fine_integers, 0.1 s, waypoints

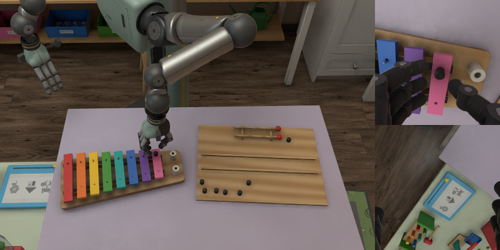R 480 44 206, 0 -1 -100, 0 100 -1, 126, tips 0 -75 145, 23 74 147, 0 74 147, -23 74 147. L 325 492 109, 7 -6 -100, -87 48 -9, 24, tips 0 22 145, 23 -20 147, 0 -20 147, -23 -20 146. Base. Camera 751 1148 1210, -41 -47 -79, -76 65 1
48010,4354,20587,-17,31397,-95,12610,0,-7531,14509,2303,7364,14674,0,7364,14674,-2303,7364,14674,32542,49166,10939,-15834,26724,-1310,2403,0,2171,14521,2303,-1993,14671,0,-2002,14693,-2303,-1988,14626,0,0,0

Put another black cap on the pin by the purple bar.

48465,3962,20387,4,31428,-19,12610,0,-7528,14510,2303,7360,14675,0,7360,14675,-2303,7360,14675,32996,48775,10939,-15880,26739,-1155,2468,0,2167,14515,2303,-1962,14680,0,-1953,14686,-2303,-2001,14621,5283,-4766,811
